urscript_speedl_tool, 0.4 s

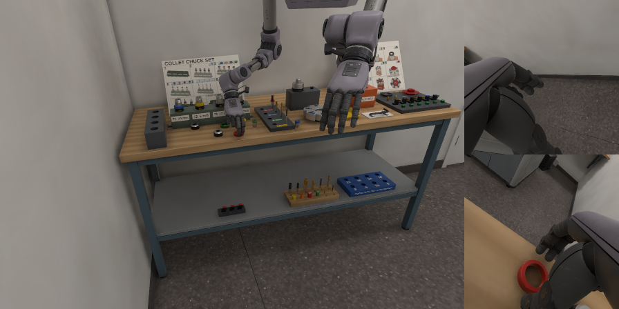R 5 511 1126, 0 100 0, 19 0 -98, 57, tips 15 10 125, 24 82 126, 5 81 126, -11 40 66, -27 37 59. L 242 272 636, 0 100 0, 57 0 82, 96, tips 15 12 123, 26 -105 124, 5 -106 125, -16 -106 122, -40 -102 103. Base. Camera 1357, -2 49 87, 100 5 0

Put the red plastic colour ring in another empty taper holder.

speedl(in_tool([0.002, 0.000, 0.025, 0.00, 0.00, 0.00]), a=5) # right
rq_move(143) # right
set_thumb([0.000, 0.012, 0.000]) # right
set_index([-0.003, -0.016, 0.000]) # right
set_middle([0.000, -0.020, 0.000]) # right
set_ring([0.000, 0.000, 0.000]) # right
set_little([0.000, 0.000, 0.000]) # right
speedl(in_tool([0.000, 0.000, 0.000, 0.00, 0.00, 0.00]), a=5) # left
rq_move(0) # left
set_thumb([0.000, 0.000, 0.000]) # left
set_index([0.000, 0.000, 0.000]) # left
set_middle([0.000, 0.000, 0.000]) # left
set_ring([0.000, 0.000, 0.000]) # left
set_little([0.000, 0.000, 0.000]) # left
set_base([0.000, 0.000, 0.000])
